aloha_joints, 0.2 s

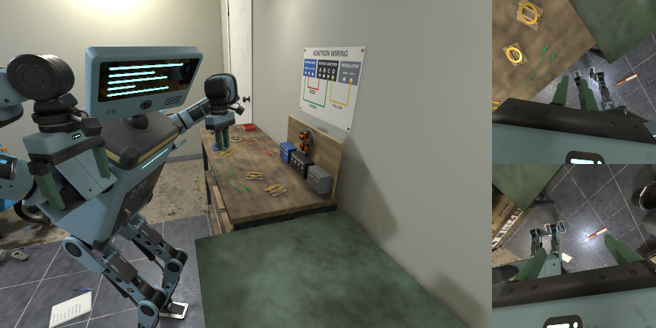R joints 63 135 7 123 -32 101 -152, 240 -359 332, 0 0 -100, 0 -100 0, 110. L joints 148 34 -81 115 117 -99 59, 394 108 250, 8 -4 -100, -44 -90 0, 22. Torso joints 362. Base. Camera 647 -702 575, -18 88 -43, 98 20 -1
[2.578, 0.587, -1.417, 1.998, 2.043, -1.721, 1.030, 0.20, 1.096, 2.349, 0.128, 2.151, -0.566, 1.754, -2.649, 1.00, 0.362, 0.000, 0.000, 0.000]

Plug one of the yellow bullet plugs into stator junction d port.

[2.520, 0.758, -1.368, 2.141, 2.023, -1.731, 0.841, 0.20, 1.095, 2.350, 0.129, 2.151, -0.567, 1.755, -2.649, 1.00, 0.362, 0.000, 0.000, 0.000]
